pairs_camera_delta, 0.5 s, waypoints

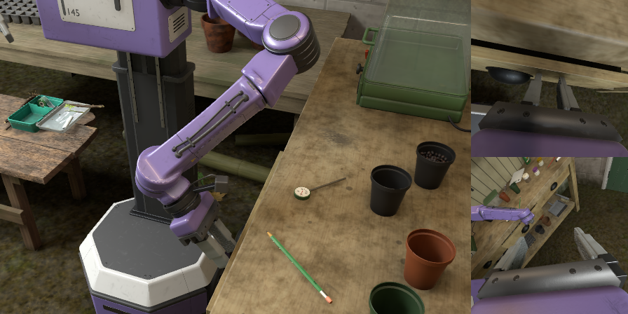R -457 -197 866, 55 83 -14, -82 50 -26, 94. L -18 185 931, 58 76 30, -33 55 -77, 32. Camera 776, 1 -81 -59

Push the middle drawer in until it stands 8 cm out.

R: position x=+1 y=+1 z=-1 rotation rx=+0.1 ry=+0.0 rz=+0.0 | L: position x=-43 y=-28 z=-1 rotation rx=+0.1 ry=+0.0 rz=+0.0 grip=+1
